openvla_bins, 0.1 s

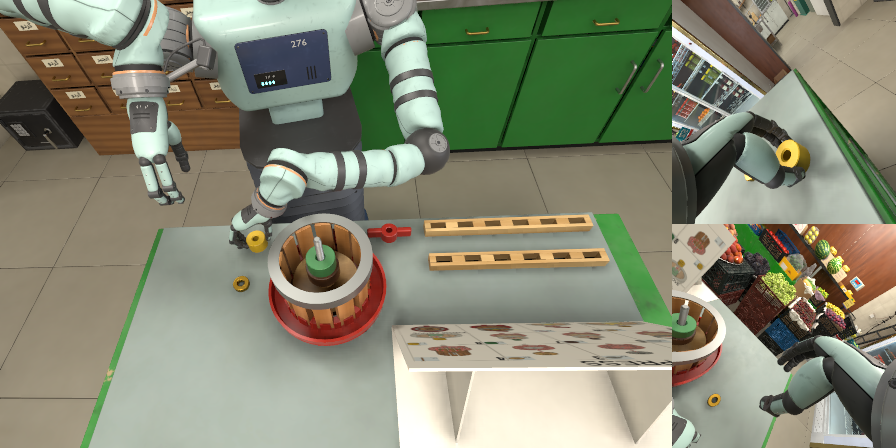R -220 -60 545, 8 59 80, -2 80 -59, 46, tips 13 10 104, 20 69 105, 6 69 106. L -166 32 809, 9 59 80, 97 -24 7, 32, tips 13 -16 104, 20 -61 106, 5 -61 105. Base. Camera 686, -8 -59 -80

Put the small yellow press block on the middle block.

128 128 128 128 128 128 146 128 128 128 128 128 128 128 128 128 128 128 127 128 128 128 53 128 128 128 128 128 128 128 129 129 128 128 128
